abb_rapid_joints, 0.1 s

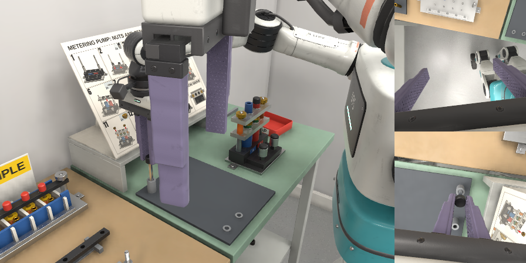R joints 105 3 -105 55 -70 87 -21, 560 -21 112, 0 0 -100, 94 -33 0, 20. L joints 162 54 -121 97 -47 115 -139, 330 320 366, 0 0 -100, 0 -100 0, 128. Torso joints 329. Base. Camera 240 609 549, 27 -84 -47, -95 -31 0
T_ROB_R: MoveAbsJ [104.7,3.0,-104.6,55.3,-70.1,87.3,-21.0], vmax, fine, tool0;
T_ROB_R: g_MoveTo 20.4;
T_ROB_L: MoveAbsJ [162.0,54.5,-121.4,97.2,-47.4,115.1,-139.0], vmax, fine, tool0;
T_ROB_L: g_MoveTo 128.0;
Set_torso [328.6];
Set_base [0.0,0.0,0.0];

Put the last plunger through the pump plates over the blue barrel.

T_ROB_R: MoveAbsJ [105.3,3.0,-104.2,55.0,-69.9,88.0,-21.1], vmax, fine, tool0;
T_ROB_R: g_MoveTo 0.4;
T_ROB_L: MoveAbsJ [162.1,54.5,-121.4,97.3,-47.4,115.2,-138.9], vmax, fine, tool0;
Set_base [0.0,0.1,0.0];
